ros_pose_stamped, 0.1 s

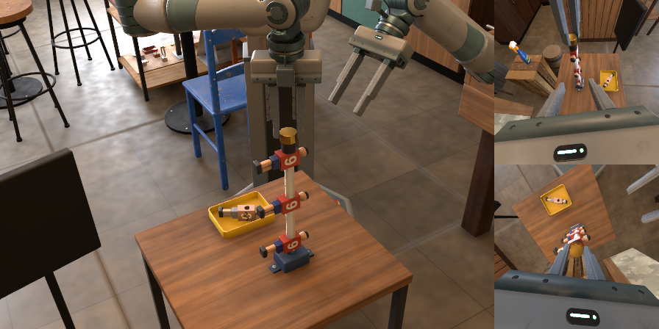R 676 -16 375, 0 0 -100, 13 99 0, 35. L 570 118 367, 45 -56 -70, -78 -63 0, 60. Base. Camera 1607 -67 978, -81 -3 -59, 1 100 -6
right_pose: {position: {x: 0.6765, y: -0.0157, z: 0.3752}, orientation: {x: 0.066, y: 0.998, z: 0.000, w: 0.001}}
right_gripper: {position: 0.0353}
left_pose: {position: {x: 0.5704, y: 0.1180, z: 0.3667}, orientation: {x: 0.832, y: -0.396, z: 0.350, w: 0.168}}
left_gripper: {position: 0.0601}
base: {forward: 0.0000, left: 0.0000, turn_left: 0.000}

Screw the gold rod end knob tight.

right_pose: {position: {x: 0.6764, y: -0.0160, z: 0.3742}, orientation: {x: 0.366, y: 0.931, z: -0.002, w: 0.001}}
right_gripper: {position: 0.0253}
left_pose: {position: {x: 0.5706, y: 0.1178, z: 0.3667}, orientation: {x: 0.832, y: -0.397, z: 0.350, w: 0.167}}
base: {forward: 0.0000, left: -0.0002, turn_left: 0.000}
